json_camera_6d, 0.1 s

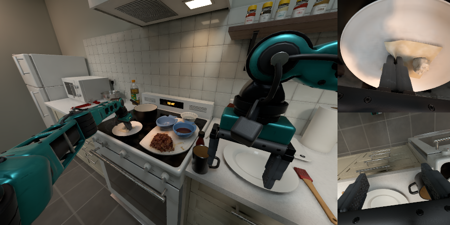R 147 117 242, 0 92 39, -86 -20 47, 94. L -270 105 775, 12 76 64, -92 -16 36, 4. Camera 1338, 0 -92 -39
{"right": {"position": [0.147, 0.117, 0.242], "rotation": [-0.514, 0.337, -0.789, -0.858, -0.201, 0.473], "gripper": 0.094}, "left": {"position": [-0.270, 0.105, 0.775], "rotation": [-0.377, 0.632, -0.677, -0.918, -0.160, 0.362], "gripper": 0.004}}

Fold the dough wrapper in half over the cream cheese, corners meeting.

{"right": {"position": [0.147, 0.117, 0.243], "rotation": [-0.514, 0.336, -0.789, -0.858, -0.201, 0.473], "gripper": 0.094}, "left": {"position": [-0.270, 0.106, 0.775], "rotation": [-0.377, 0.632, -0.677, -0.918, -0.159, 0.363], "gripper": 0.001}}
